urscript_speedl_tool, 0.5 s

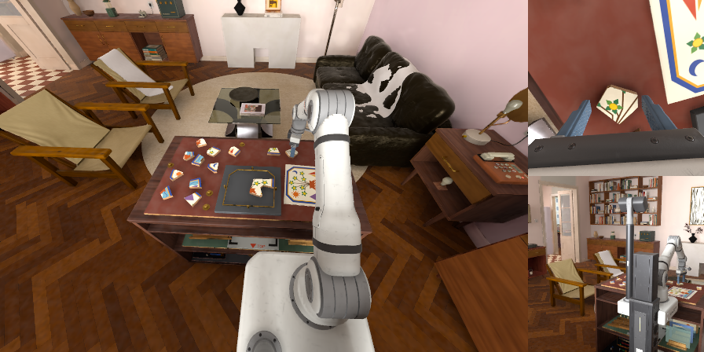R 165 663 710, 0 100 0, -33 0 -94, 75. Base. Head 3 52. Camera 1530, 0 78 62, 100 0 0

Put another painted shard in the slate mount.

speedl(in_tool([0.000, -0.001, 0.025, 0.00, 0.00, 0.00]), a=5)
rq_move(81)
set_base([0.000, 0.000, 0.000])
set_head([0.00, 0.00])
